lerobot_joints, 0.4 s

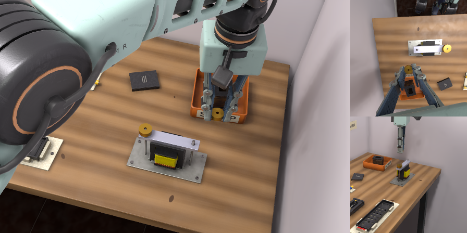R joints 22 42 7 67 -5 72 -39, 604 -194 126, -1 0 -100, -39 92 0, 22. Torso joints 268. Camera 117 -292 727, 57 21 -79, 41 -91 6
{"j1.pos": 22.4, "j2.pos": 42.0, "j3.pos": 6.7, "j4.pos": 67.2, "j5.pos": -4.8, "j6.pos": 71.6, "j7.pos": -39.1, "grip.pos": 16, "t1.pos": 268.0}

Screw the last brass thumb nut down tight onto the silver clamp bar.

{"j1.pos": 28.9, "j2.pos": 38.1, "j3.pos": 16.3, "j4.pos": 75.3, "j5.pos": -10.6, "j6.pos": 68.4, "j7.pos": -80.1, "grip.pos": 12, "t1.pos": 268.0}
